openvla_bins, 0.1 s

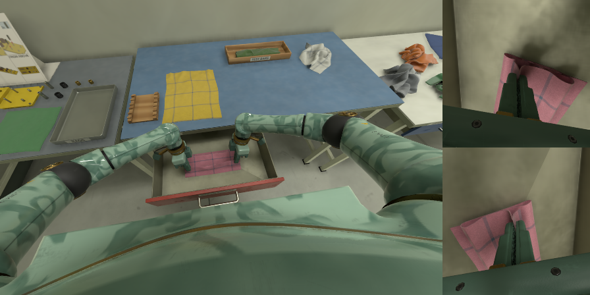R 71 59 698, -9 72 68, 16 69 -71, 2. L -153 94 681, 18 69 70, -14 -68 72, 2. Base. Camera 1399, 0 -47 -88

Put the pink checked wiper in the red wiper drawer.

128 129 129 135 127 129 0 128 130 129 133 127 128 0 128 128 128
